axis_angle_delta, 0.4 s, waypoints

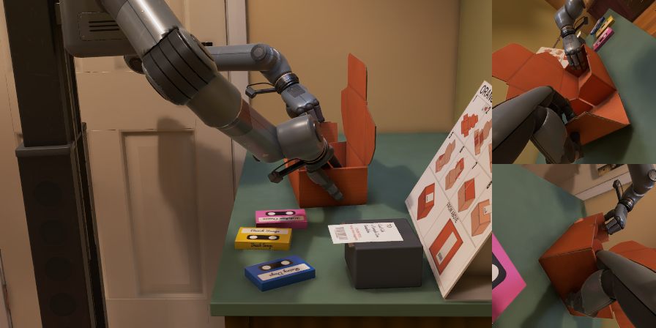R 494 -112 31, 55 8 -83, -3 100 7, 4, tips 16 37 123, 24 56 124, 6 57 124, -14 59 120. L 484 181 76, 35 -7 -93, -28 94 -18, 0, tips 17 -29 109, 24 -44 105, 6 -45 71, -13 -40 60. Base. Camera 243 -1476 544, 4 95 -31, 100 -6 -4

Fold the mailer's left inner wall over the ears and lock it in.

right position: 0.0 0.0 -0.8; rotation: -0.38 0.92 -0.11 0.6; gripper: 0.0; thumb: 0.7 2.3 -0.9; index: -0.1 -1.3 -0.5; middle: 0.0 -0.8 -0.3; ring: 0.0 -0.1 -0.1
left position: 0.2 -2.1 2.5; rotation: -0.69 0.72 0.10 0.3; thumb: 0.2 -1.7 -1.0; index: -0.1 1.2 -0.9; middle: 0.0 0.0 -0.3; ring: 0.0 0.0 -0.1
base: 0.0 0.0 0.0
